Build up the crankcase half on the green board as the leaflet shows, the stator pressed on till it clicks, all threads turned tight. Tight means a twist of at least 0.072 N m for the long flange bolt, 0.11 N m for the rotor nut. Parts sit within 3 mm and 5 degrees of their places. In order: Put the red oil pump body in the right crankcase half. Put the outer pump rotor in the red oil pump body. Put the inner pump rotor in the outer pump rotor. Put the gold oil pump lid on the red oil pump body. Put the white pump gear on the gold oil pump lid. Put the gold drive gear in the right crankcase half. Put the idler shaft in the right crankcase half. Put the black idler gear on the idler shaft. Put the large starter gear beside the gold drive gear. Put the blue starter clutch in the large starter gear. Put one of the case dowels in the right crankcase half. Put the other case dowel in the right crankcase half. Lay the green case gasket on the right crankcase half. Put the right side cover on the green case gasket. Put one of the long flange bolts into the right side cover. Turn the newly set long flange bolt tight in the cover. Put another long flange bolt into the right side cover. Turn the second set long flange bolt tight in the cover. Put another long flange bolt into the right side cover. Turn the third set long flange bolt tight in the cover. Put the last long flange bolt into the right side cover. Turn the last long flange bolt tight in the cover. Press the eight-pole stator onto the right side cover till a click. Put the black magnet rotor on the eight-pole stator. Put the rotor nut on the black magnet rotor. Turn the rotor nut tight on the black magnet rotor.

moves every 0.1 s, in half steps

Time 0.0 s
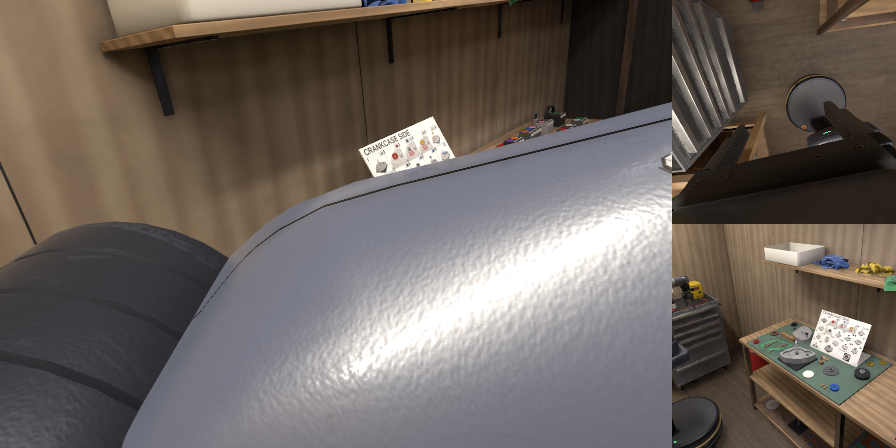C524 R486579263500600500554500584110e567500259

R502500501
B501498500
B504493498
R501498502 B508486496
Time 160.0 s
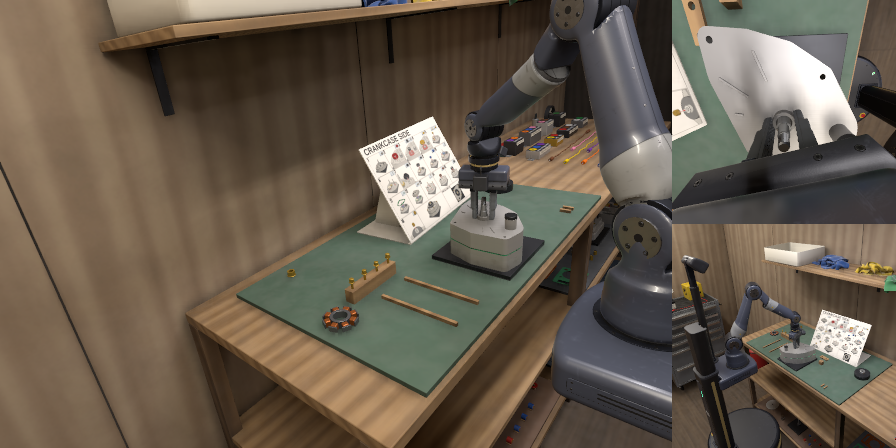C524 R577622501500600501588500453030e601508441

hold
hold
hold
R501498499501500501510
R501498499501500501508
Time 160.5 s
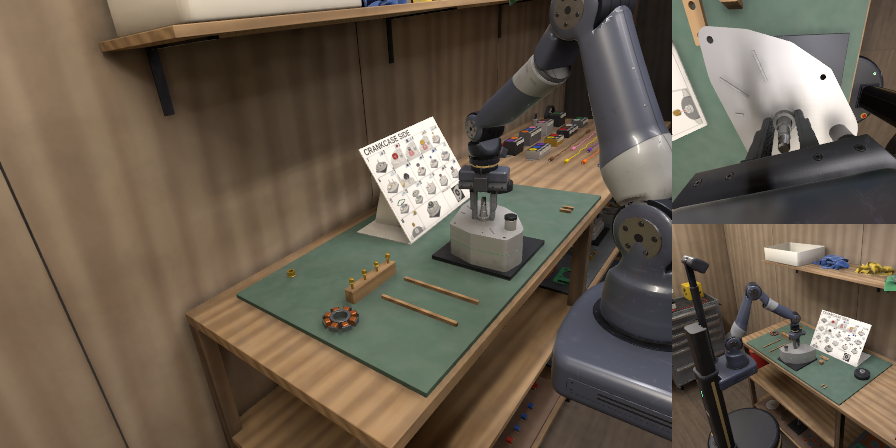C524 R577622501500600502588501453036e601508442

hold
hold
R500488497
R501464499
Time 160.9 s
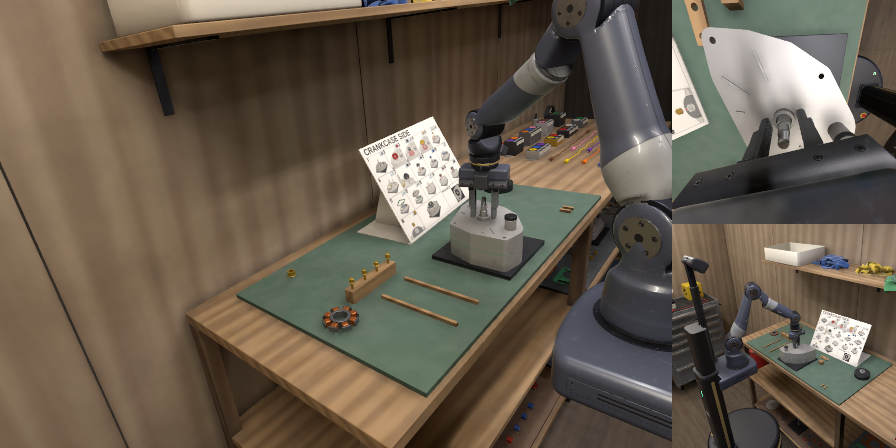C524 R577621501500600502588501453038e601508441

R501438499
R501418499
R478426488499498499492
R442458472499494499500
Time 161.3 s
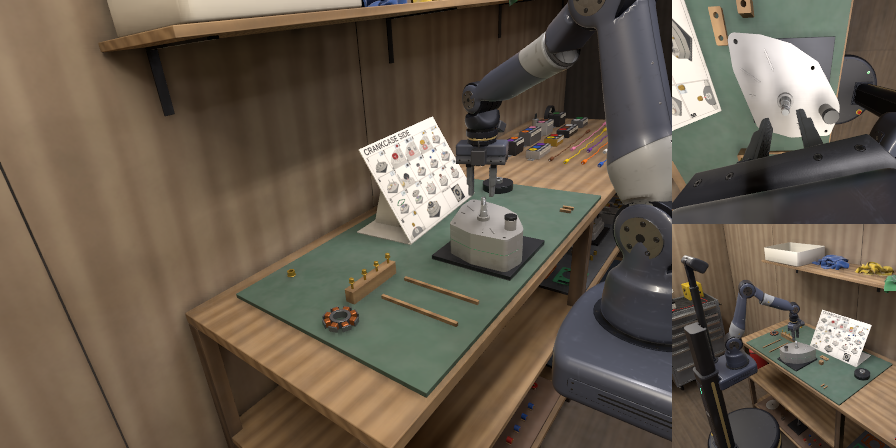C524 R574605499500600502589501454032e603504433

R411490459500492500500
R397508453500492500500
R393514451499490501500
R392516450499490501500
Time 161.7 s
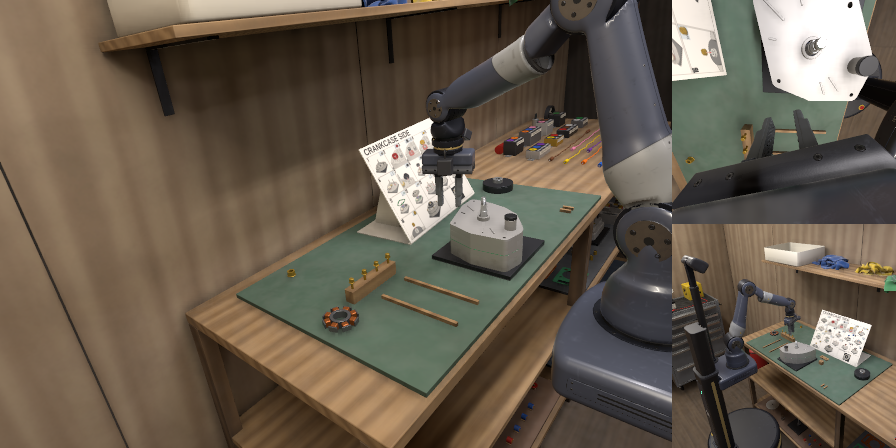C524 R551607489500600501592500461030e596505431

R392516450499490501500
R392518450499490501500
R393516451499490501500
R392516450499490501500
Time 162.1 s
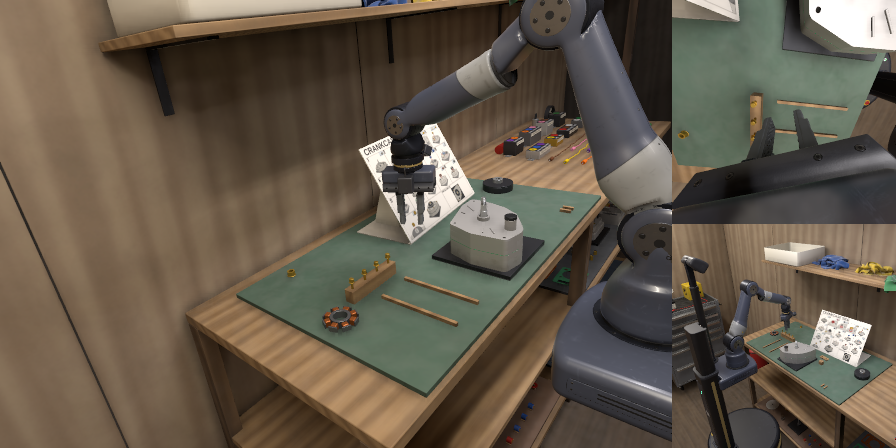C524 R527610478500600501595500468030e584509431

R393516451499490501500
R393516451500490503500
R396518451500490503500
R404522455499492501500
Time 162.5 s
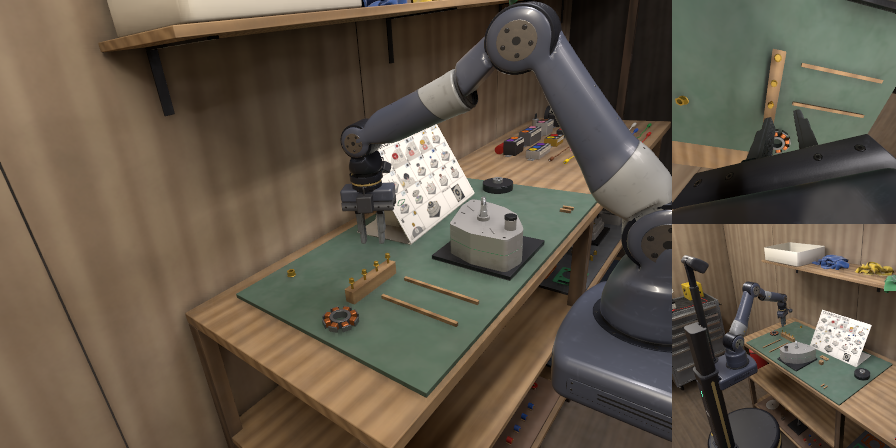C524 R506614468500600501597500474030e570516430

R421530464499494501500
R445536475501494501500
R467540484
R485540492
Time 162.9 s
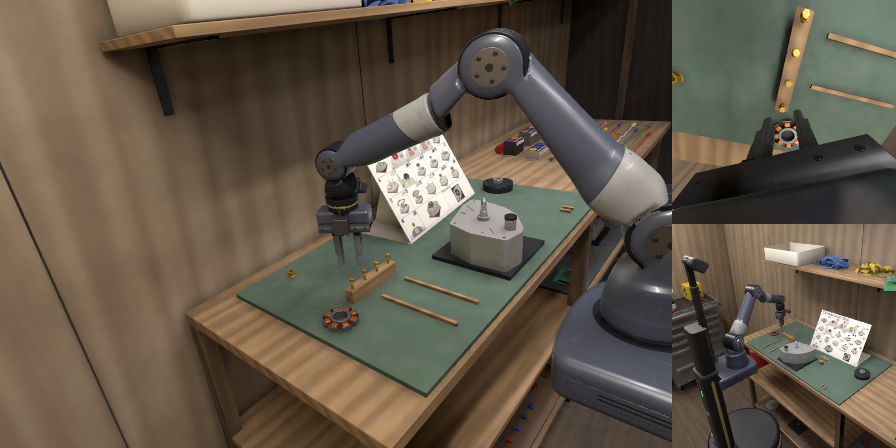C524 R493622462500600501598500478030e559523430

R496528498499500501500
R501512499
R503500500
hold
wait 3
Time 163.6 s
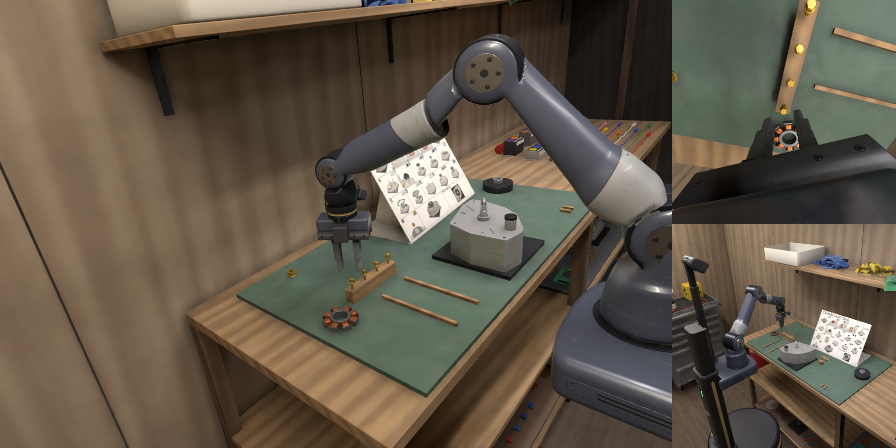C524 R492626462500600500598500478030e558525430

R504498502
hold
hold
hold
R503516500
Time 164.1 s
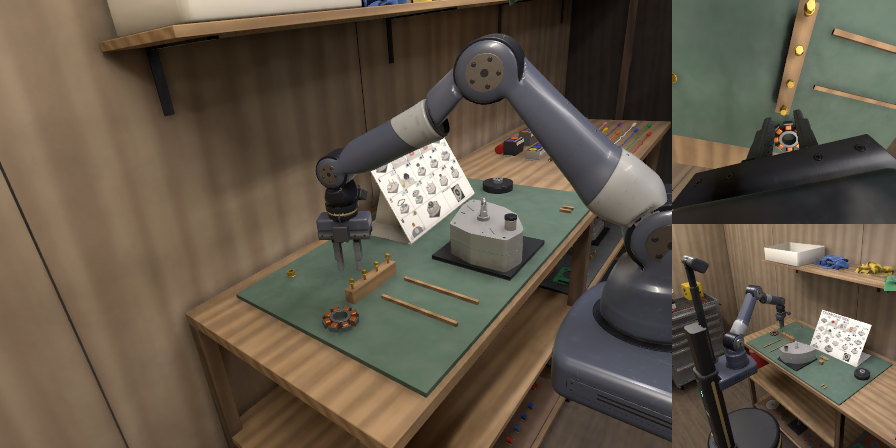C524 R492626462500600500598500478030e558525431

R501536501
R501538501500502500500
R501526499
R503512497
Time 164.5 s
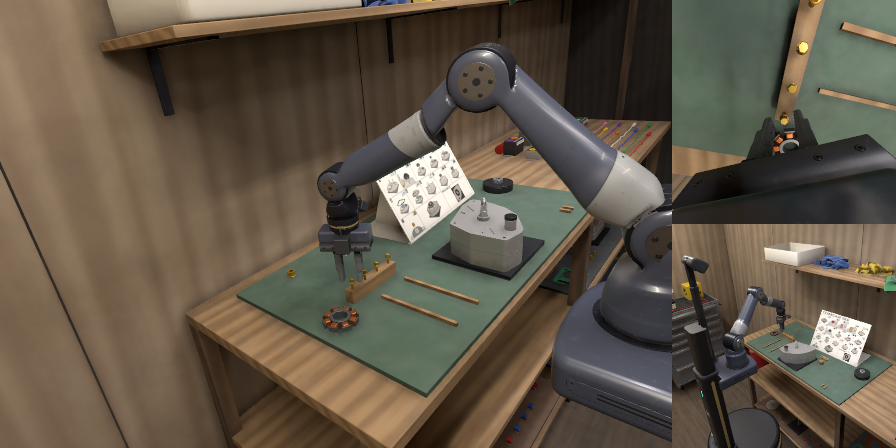C524 R492633462500600500597500477030e555528432

R503504500
hold
R503498500500500500470
hold
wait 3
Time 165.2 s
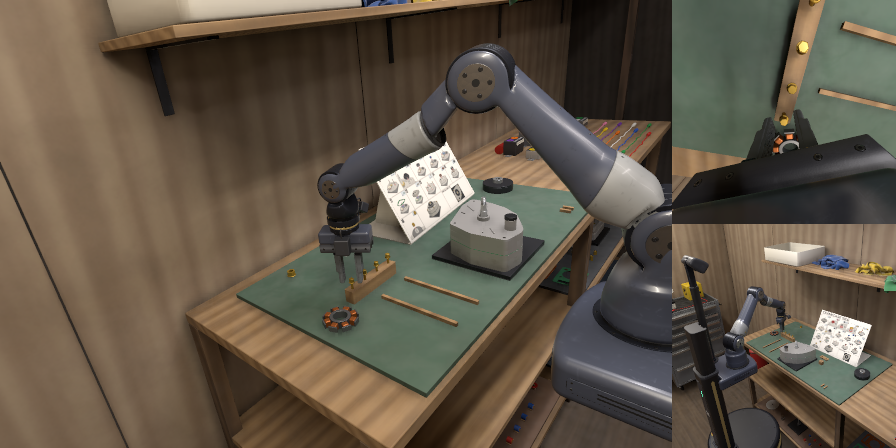C524 R492634462500600500597500477030e555529432

hold
hold
hold
hold
